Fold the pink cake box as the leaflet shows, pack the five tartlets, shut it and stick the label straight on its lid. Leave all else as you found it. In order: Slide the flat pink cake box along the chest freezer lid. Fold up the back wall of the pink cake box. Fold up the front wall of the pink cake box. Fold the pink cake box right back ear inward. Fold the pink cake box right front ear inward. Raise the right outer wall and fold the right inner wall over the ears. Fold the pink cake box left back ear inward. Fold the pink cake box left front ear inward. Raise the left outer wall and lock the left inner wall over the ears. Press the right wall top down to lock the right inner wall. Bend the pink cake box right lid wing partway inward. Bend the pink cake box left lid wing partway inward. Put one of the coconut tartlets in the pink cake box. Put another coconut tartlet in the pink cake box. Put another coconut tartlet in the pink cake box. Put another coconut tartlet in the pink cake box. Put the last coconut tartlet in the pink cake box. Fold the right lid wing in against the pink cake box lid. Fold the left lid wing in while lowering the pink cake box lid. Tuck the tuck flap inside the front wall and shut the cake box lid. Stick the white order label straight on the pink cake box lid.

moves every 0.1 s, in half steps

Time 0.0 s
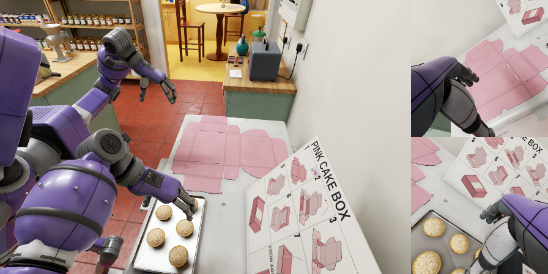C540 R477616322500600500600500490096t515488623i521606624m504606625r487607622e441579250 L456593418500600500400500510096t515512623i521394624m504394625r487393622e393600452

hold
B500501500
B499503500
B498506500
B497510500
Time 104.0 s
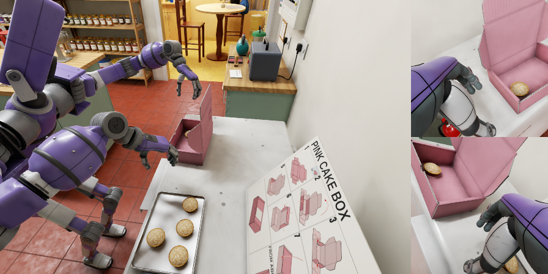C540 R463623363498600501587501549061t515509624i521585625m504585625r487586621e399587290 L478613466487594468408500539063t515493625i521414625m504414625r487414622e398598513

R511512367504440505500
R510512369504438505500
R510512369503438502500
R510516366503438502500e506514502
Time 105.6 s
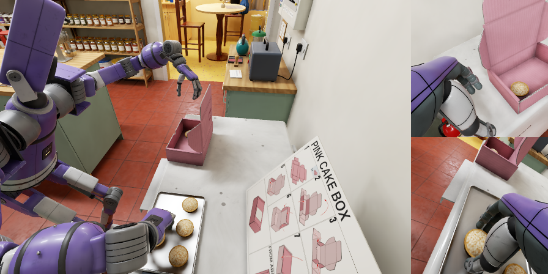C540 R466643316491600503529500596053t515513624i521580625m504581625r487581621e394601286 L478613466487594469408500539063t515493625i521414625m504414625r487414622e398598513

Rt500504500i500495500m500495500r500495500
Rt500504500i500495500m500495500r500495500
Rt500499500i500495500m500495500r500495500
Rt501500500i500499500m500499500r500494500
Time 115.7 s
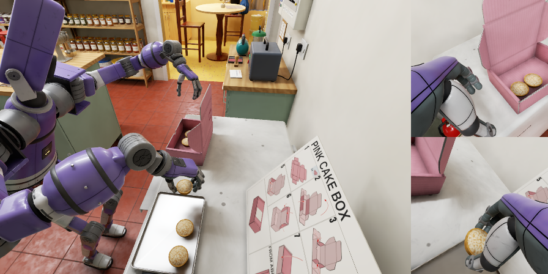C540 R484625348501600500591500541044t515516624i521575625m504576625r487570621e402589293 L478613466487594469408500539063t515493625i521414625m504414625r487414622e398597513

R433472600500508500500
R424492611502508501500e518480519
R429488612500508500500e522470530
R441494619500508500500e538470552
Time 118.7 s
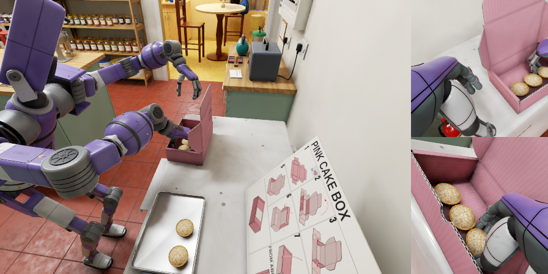C540 R478643406500600500594500533044t515517624i521575625m504576626r487570621e423591329 L478613466487594469408500539063t515493625i521414625m504414625r487414622e398598513

Rt500498500i500502500m500502500r500502500
Rt500498500i500503499m500503499r500503500
Rt500497500i500503500m500503500r500504500
Rt500493500i500507500m500508500r500512500
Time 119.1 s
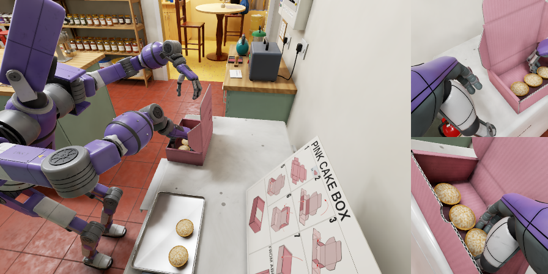C540 R478643406500600500594500533050t514514624i521578625m504579625r487574621e423591329 L478613466487594469408500539063t515493625i521414625m504414625r487414622e398598513

Rr500512500
Ri500505500
hold
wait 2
R500498500
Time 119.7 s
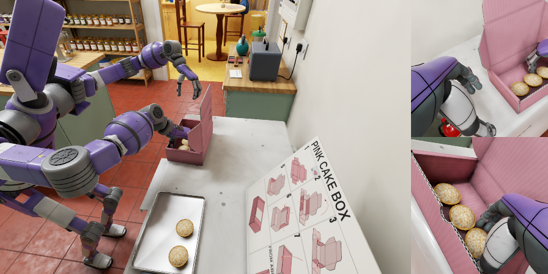C540 R478643406500600500594500533061t514508624i521584625m504585625r487585621e423591329 L478613466487594469408500539063t515493625i521414625m504414625r487414622e398598513

hold
R500480500
R497450500
R492418494
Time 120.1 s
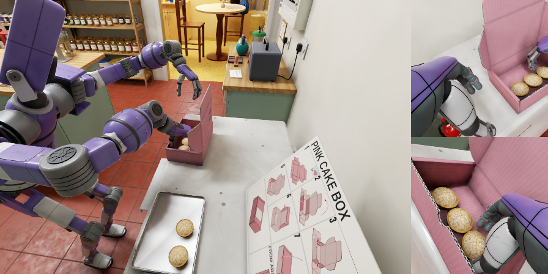C540 R478640406500600500594500533062t514508624i521584625m504585625r487585621e423588328 L478613466487594469408500539063t515493625i521414625m504414625r487414622e398598513

R485398483e489444484
R469412456e477450457
R447452418e462472415
R440492388499500502500e449498390
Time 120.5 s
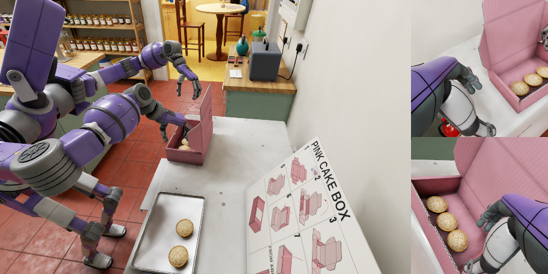C540 R471622397501600500594499533062t515508624i521584625m504585625r487585621e418580318 L478614466486594468408500539063t515493625i521414625m504414625r487414622e398598513

R449500372497498500500e435504384
R472508370496492499500
R502510370491488498500
R523512369490486497500
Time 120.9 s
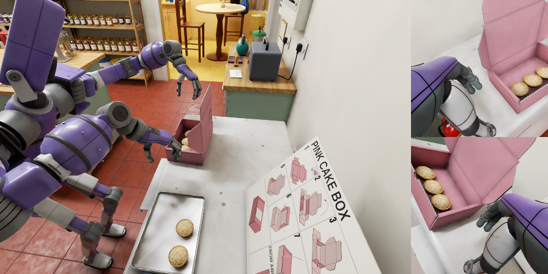C540 R465622370503600497593499538062t515508624i521584625m504585625r487585621e404582296 L478613466487594468408500539063t515493625i521414625m504414625r487414622e398598513

R533512366490486497500e438518440
R535512366491486495500e445516450
R536510371491484495500e454516462
R536512368488484496500e460518469
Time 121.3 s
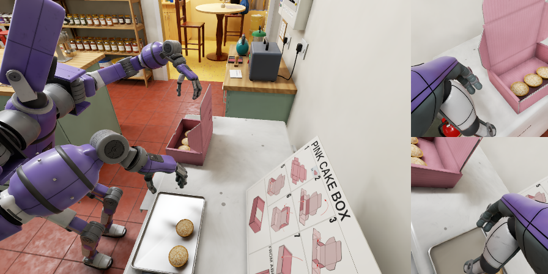C540 R472624342506599491588499547062t515508624i521584625m504585625r487585621e393586285 L478613466487594468408500539063t515493625i521414625m504414625r487414622e398598513

R537510370489484494500e466514476
R537514367489484494500
R536516371489484494500
R528536395491488495500
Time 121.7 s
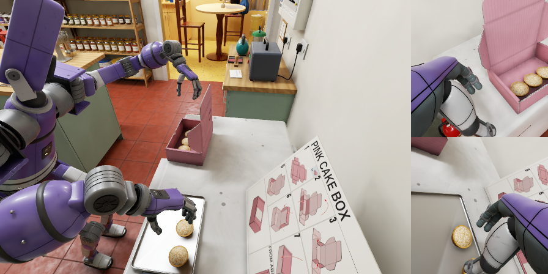C540 R480627314511598485582499557062t515508624i521584625m504585625r487585621e388590282 L478613466487594469408500539063t515493625i521414625m504414625r487414622e398597513

R519560429492492497500
R508560466
R504536488497498498500
R501508498
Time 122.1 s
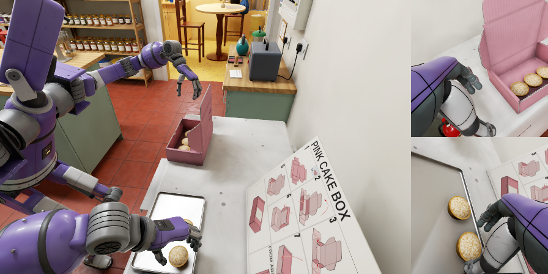C540 R483637304513598482580500560062t515508624i521584625m504585625r487585621e387595281 L478613466487594469408500539063t515493625i521414625m504414625r487414622e398597513

hold
hold
R499524502t500506500i500494500m500495500r500495500
R499544502
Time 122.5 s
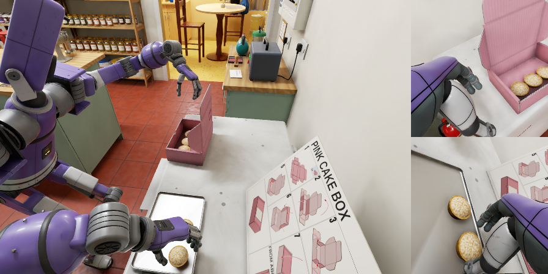C540 R483639304514597482580500560060t515509624i521583625m504584625r487584621e387595281 L478613466487594469408500539063t515493625i521414625m504414625r487414622e398597513

R499536502t500506500i500494500m500495500r500495500
Rt500505500i500495500m500495500r500495500
Ri500496500m500495500r500495500
Rt500504500i500495500m500495500r500495500
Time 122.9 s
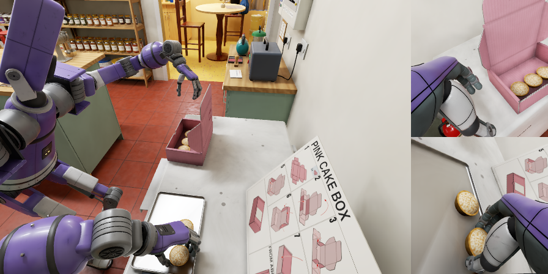C540 R483643304514597482580500560048t515515624i521577625m504579625r487578621e387597281 L478613466487594469408500539063t515493625i521414625m504414625r487414622e398597513

Rt500499500m500501500r500495500
Rt501500500i500501500m500499500r500496500
Rt501505500i500499500m500498500
R500496500
